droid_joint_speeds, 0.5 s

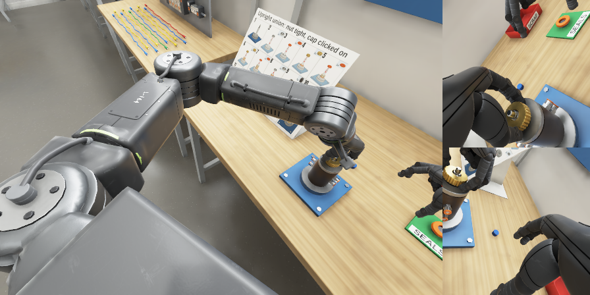R joints 114 71 -121 128 62 -44 44, 480 -218 141, 9 5 -99, 90 42 10, 74, tips 13 -4 104, 20 83 106, 5 83 105, -9 34 55, -18 33 50. L joints 83 23 -87 108 57 -65 48, 484 -61 125, 0 -1 -100, -74 67 -1, 24, tips -2 -19 102, 20 -54 105, 10 -58 105, -9 -35 47, -18 -35 43. Torso joints 718. Base. Camera 116 39 529, 50 33 -80, 54 -84 0

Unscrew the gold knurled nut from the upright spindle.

[0.00, 0.01, 0.00, 0.01, 0.00, 0.00, -0.01, 0.08, 0.000, 0.000, 0.000, 0.000, 0.000, 0.000, 0.000, 0.000, 0.000, 0.000, 0.000, 0.000, 0.000, 0.000, 0.000, 0.00, -0.01, 0.00, 0.01, -0.01, -0.02, 0.03, 0.89, 0.005, -0.001, -0.001, 0.000, 0.004, -0.003, 0.000, 0.002, -0.002, 0.000, 0.000, 0.000, 0.000, 0.000, 0.000, 0.000, 0.000, 0.000, 0.000]
